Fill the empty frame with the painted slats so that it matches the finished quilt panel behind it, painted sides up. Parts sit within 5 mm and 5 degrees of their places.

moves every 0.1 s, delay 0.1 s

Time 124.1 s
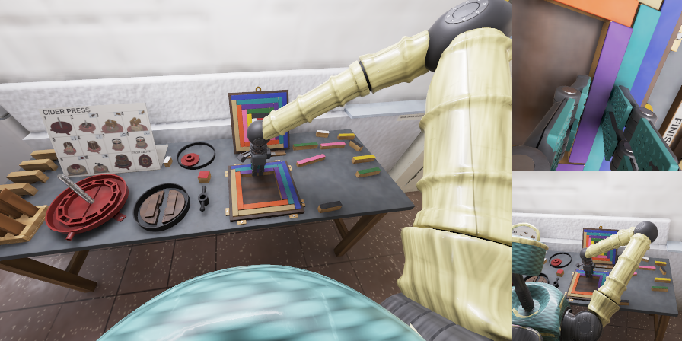C547 R503648390497598520488480597025e597521352

R500498499500500500505
R500495499
R502486500
R506477503
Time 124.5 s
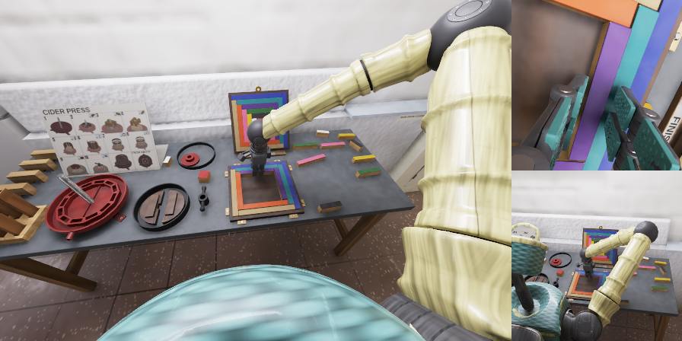C547 R503645390497598520488480597030e598519351

R520473508499499500500e526493485
R535475512497497500500e540500481
R546483516496495500500e545505480
R550491517496494499500e543510481
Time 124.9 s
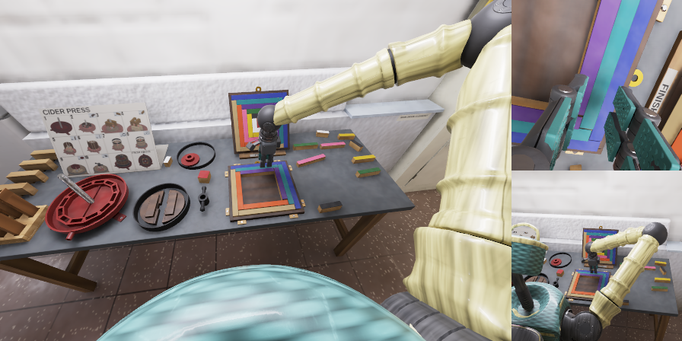C547 R517635395496599516484483597030e613518343

R551496518496495498500e539513483
R551499517496495498500e536514483
R551500517496495499500e532514484
R551501517496495499500e528514485
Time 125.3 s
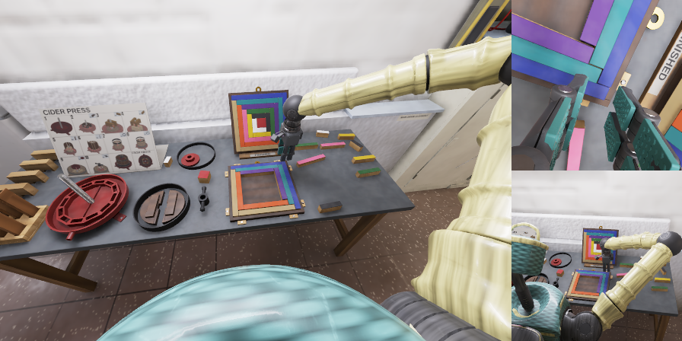C547 R536634402497599511476489597030e626523338

R550501517496494498500e525513486
R550503517496494498500e522514488
R549508516496495498500e518515491
R544514515496496498500e513515495
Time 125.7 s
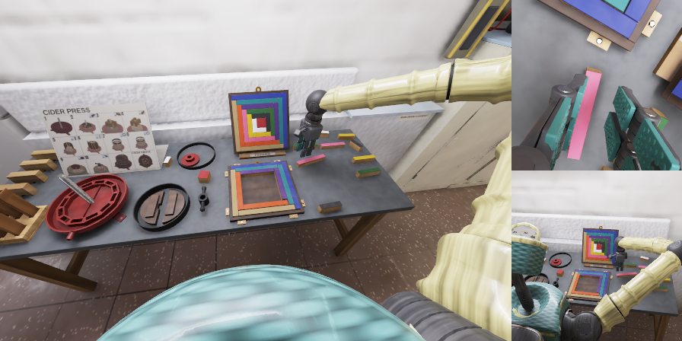C547 R561636410498600503467496594030e640531330

R529518509497497498500e506512500
R512519504499498498500e500508504
R502512501
R499503500
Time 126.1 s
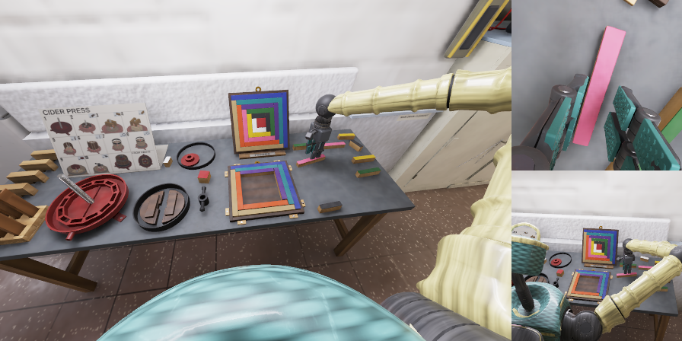C547 R570643413500600500464500593030e641535331

R499499499500500500500
hold
hold
R499509500
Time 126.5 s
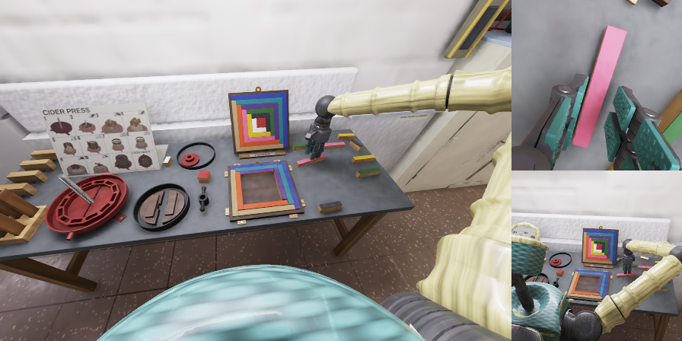C547 R569643412500600500464500593030e641535331

R499518499
R500519499
R500514500
R499508500501500500500
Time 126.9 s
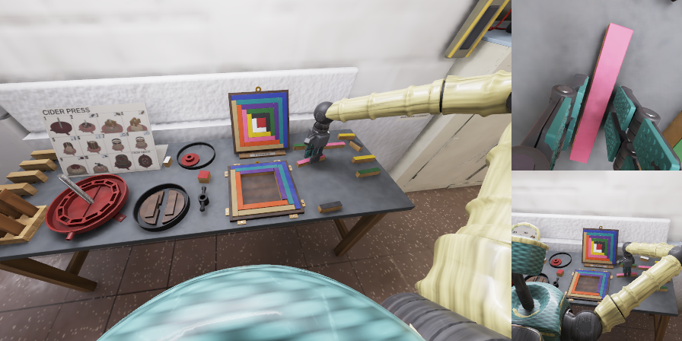C547 R569651412500600500464500593030e640537333

hold
hold
R500499500500500500497
hold
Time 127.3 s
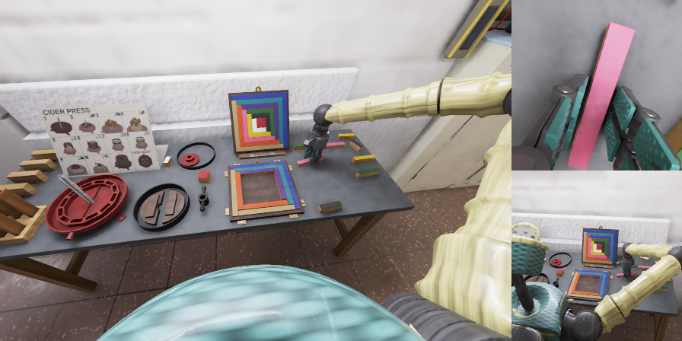C547 R569652412500600501464499593030e640537333

R500499500500500500485
hold
hold
hold
R499498499500500500492
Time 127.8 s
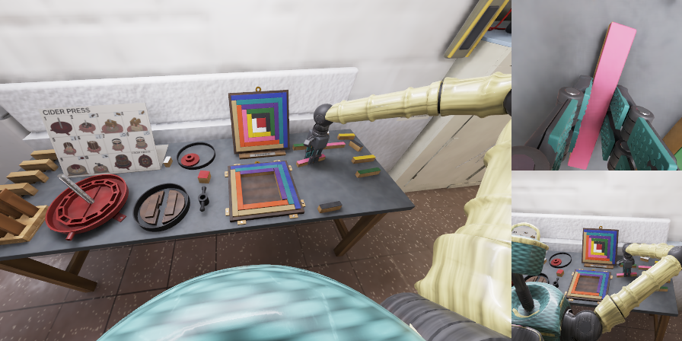C547 R570652412500600501464499593021e640537333

R498488499500502500500e502497497
R496478498500506500500e502491494
R490473494500512500500e499487495
R483474490500516499500e495484497
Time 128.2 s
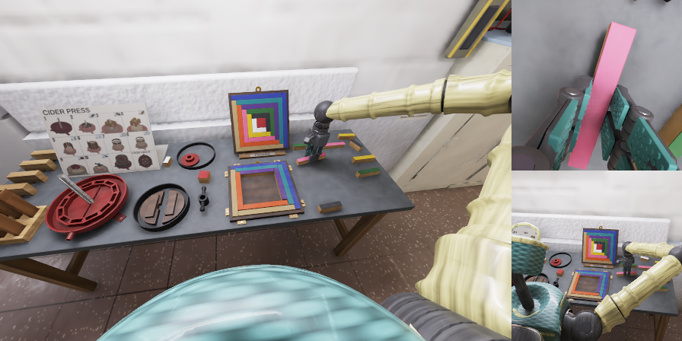C547 R568645412500600501470499595021e640534331

R477480486500518499500e491483500
R474485484500519500500e489484502
R472490483499519500500e487486504
R471493483499519500500e485487506
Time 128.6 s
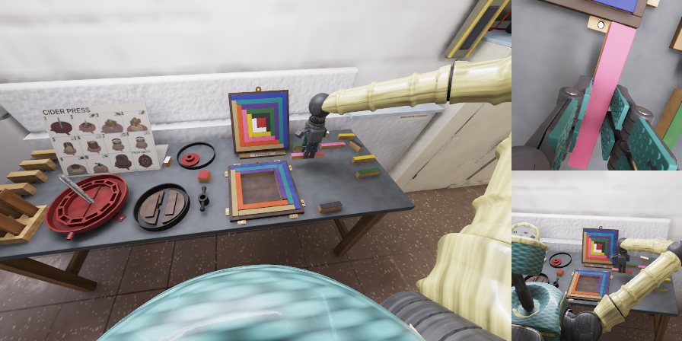C547 R558637406500600501498499600021e636527332

R470497483500519500500e484487507
R470497482500519500500e483487507
R471498482500519500500
R471499483500519500500
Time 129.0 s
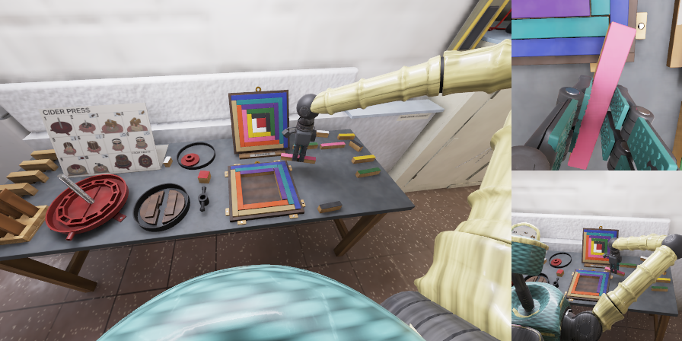C547 R546636398501600501526499596021e628521335

R470500482499519500500
R471500482499519500500e479490509
R471500482500518500500
R471500483500518501500
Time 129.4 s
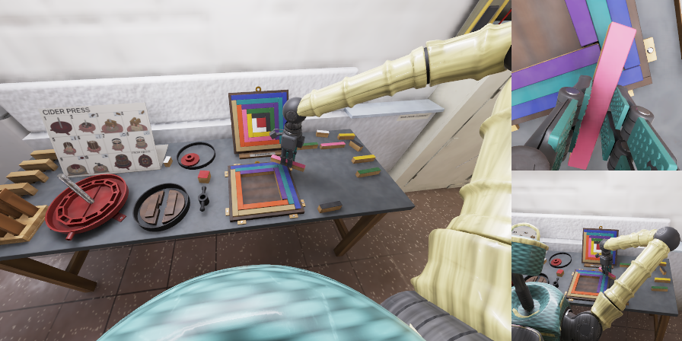C547 R533636390502600500553499585021e618515338

R470499483500519501500
R470499482500519500500e475488507
R471499482499519500500
R471500482499519500500
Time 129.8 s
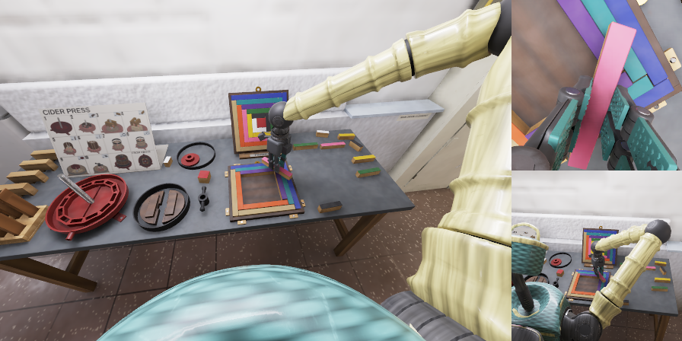C547 R520636383501600500574499567021e607509341

R471500483500519500500
R470500482500519500500e471489505
R471501482499519500500
R472502483499518501500
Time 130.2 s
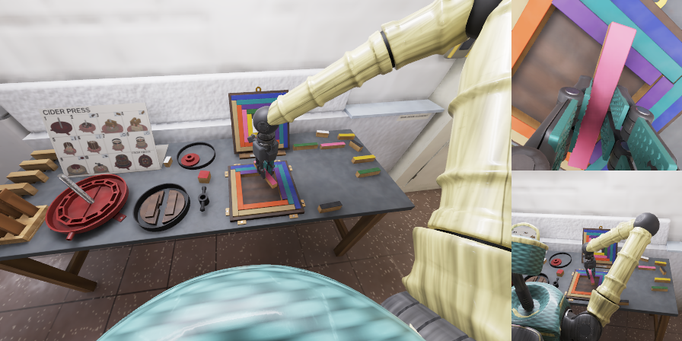C547 R507636375501600499591499542021e593503344

R471503483500518501500
R473505483500518500500e468492503
R480509488500513500500
R489512494500507501500
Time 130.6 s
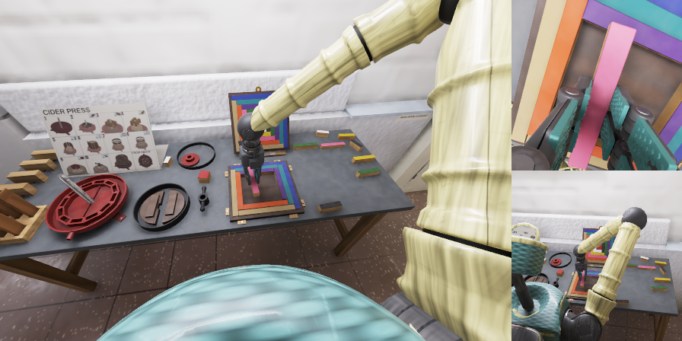C547 R496638368501600499599499517021e579500345

R495508497500504501500
hold
hold
hold
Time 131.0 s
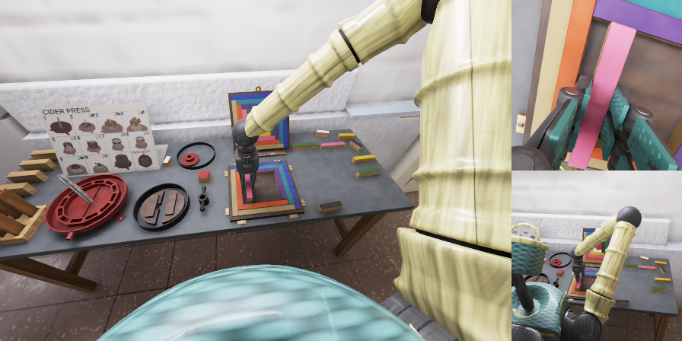C547 R493641367500600499599500512021e577500346

hold
hold
R500506500
R500511500501499499500
R500509501
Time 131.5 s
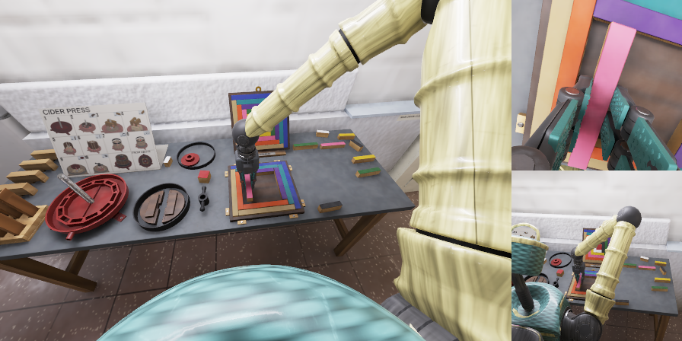C547 R493643367500600499599500512021e575501347

R500503502
R500502501501500501500
R500505500
R500511499501500500500e494503504
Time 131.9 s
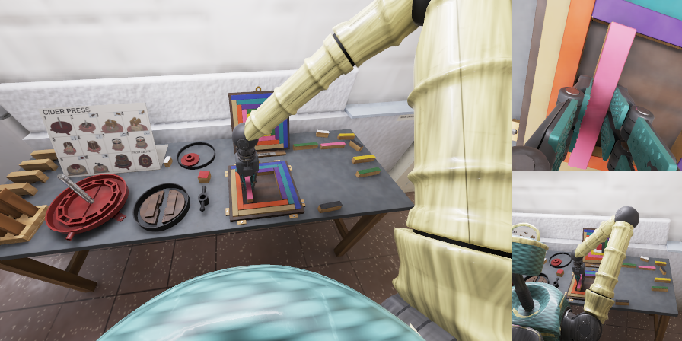C547 R493645368500600500599500513021e573501347

R500514498502500500500e491504505
R500511498
R500504499500500500510
R500501500500500500504
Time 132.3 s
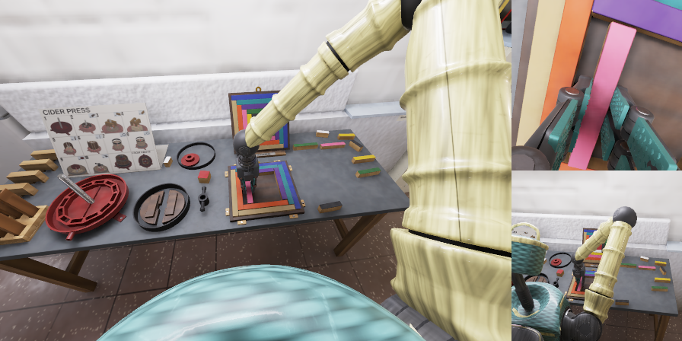C547 R494650367500600501599500513021e571503349

hold
hold
R500499500500500501500
R501496500499500508500
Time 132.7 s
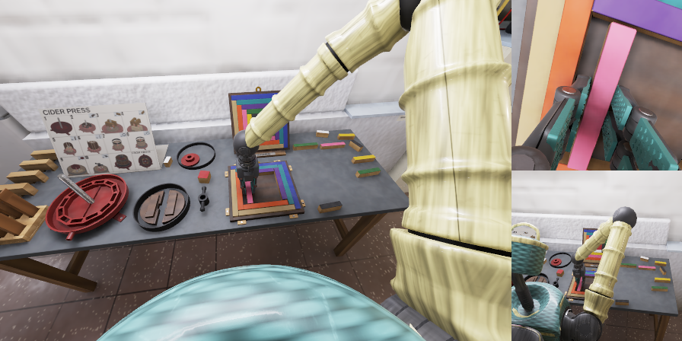C547 R494650367500600502599500513025e571503349

R501493500498500514500
R495495499499500514500
R487499499499500510500
R486500498e505509504
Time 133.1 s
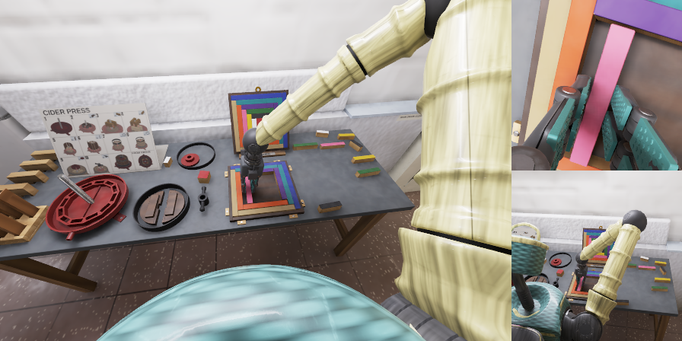C547 R492648367483598500598517513025e584507349

R492500499
hold
R499500500
hold
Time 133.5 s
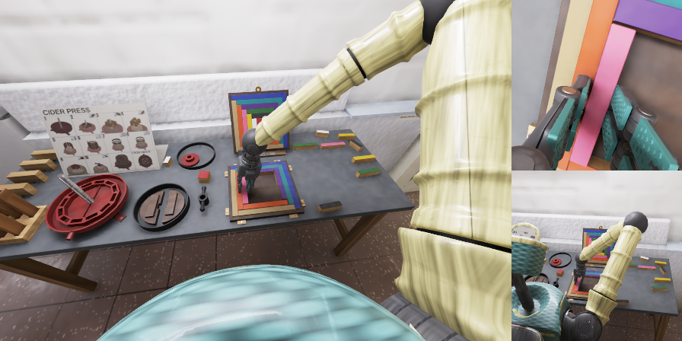C547 R489648367481598499597519513025e584508349

hold
R500498500500500501505
R502495501
R504487502500500500500
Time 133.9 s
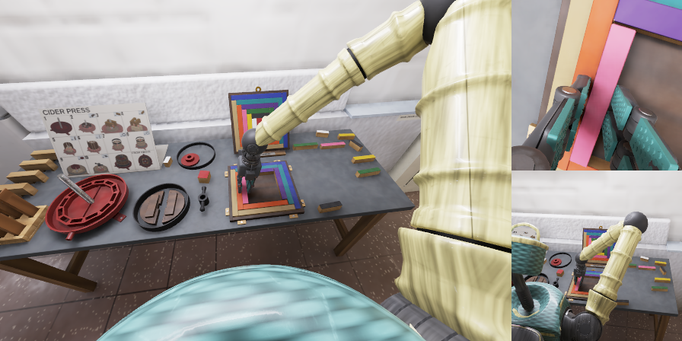C547 R490648367480598499597520513031e586508349

R508480506500499500500
R521480514500494499500e534504491
R534484522500489498500e546513491
R541490527500485498500e547519492
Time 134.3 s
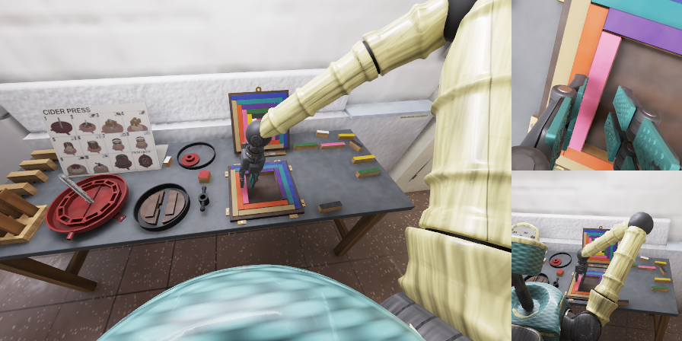C547 R495641370481598499597519517030e594507346

R542495527500483498500e542520493
R541498527501482497500e536520493
R542499528501482497500e532519493
R542500528501482498500e528518493
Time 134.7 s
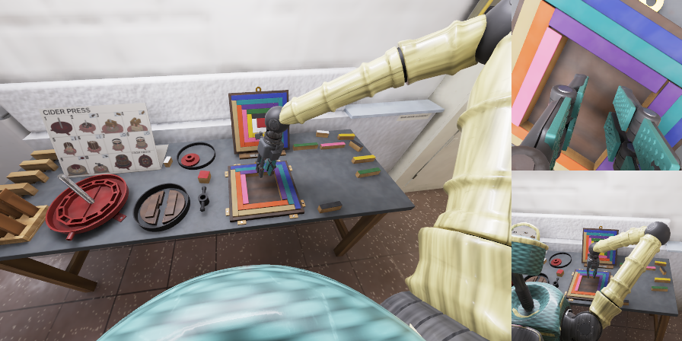C547 R515638383485599495589516543030e616518341

R541500527502482498500e525514492
R541501527502482497500e522514493
R541500528502482497500
R542500528502482498500
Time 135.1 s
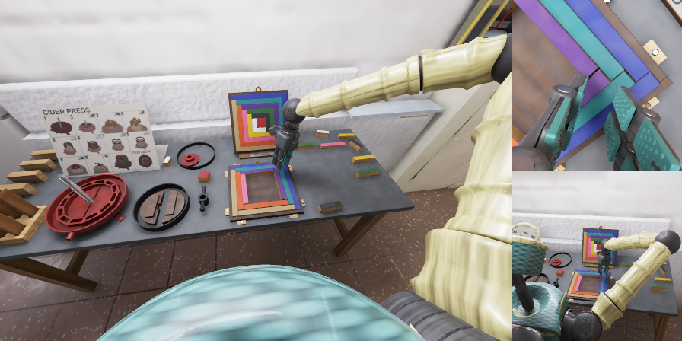C547 R533638395490599493574512566030e627525338

R542500527502482498500e517512493
R542500528502482498500e516513494
R541500528502482498500e513512495
R541500528503482498500e513511494
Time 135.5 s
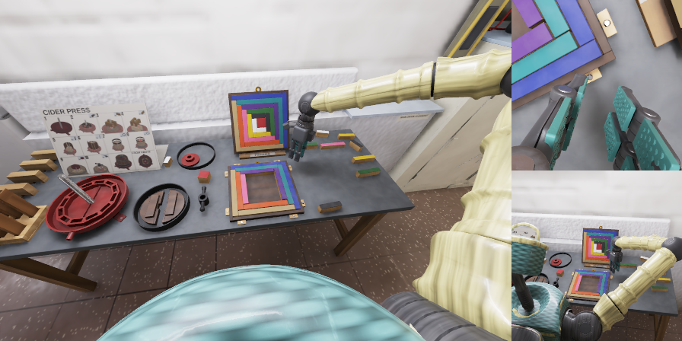C547 R552638407494600493554509584030e634530335

R542500527503482498500e512511495
R542500527503482498500e511512496
R542500528502482498500
R541500528503482499500
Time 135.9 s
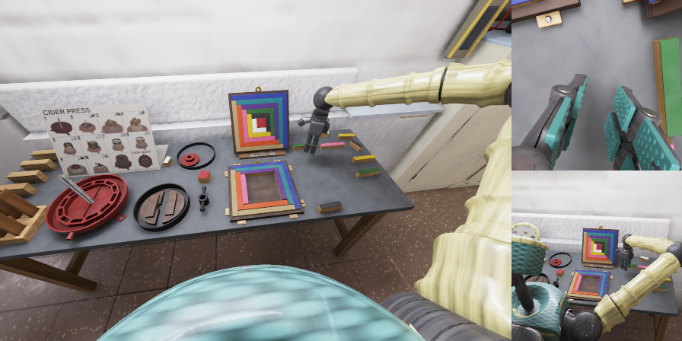C547 R571638419498600495529505595030e639536333

R541499528503482499500
R541500527503482499500e507513499
R541501528503482499500e506514500
R541504528503484499500e504513501
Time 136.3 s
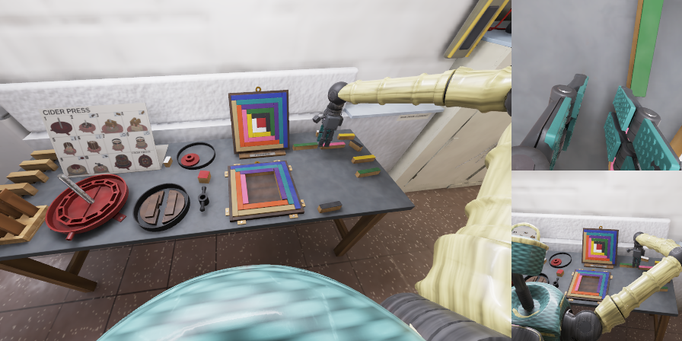C547 R589638431499600498503502600030e642541332

R538507526502488499500e501513504
R527510518501494500500
R515512510501498500500
R505508504
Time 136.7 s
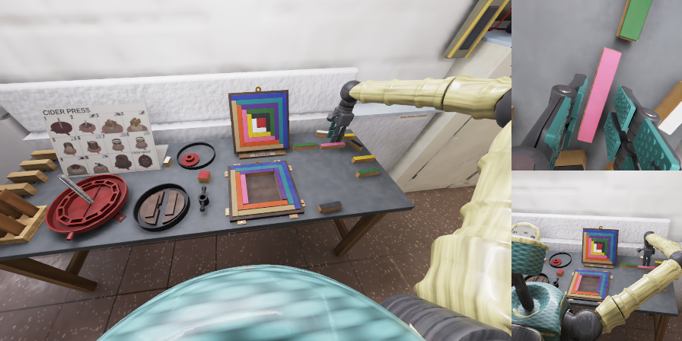C547 R604642441499600500488500599030e642546334

hold
hold
R499499500
R499501500
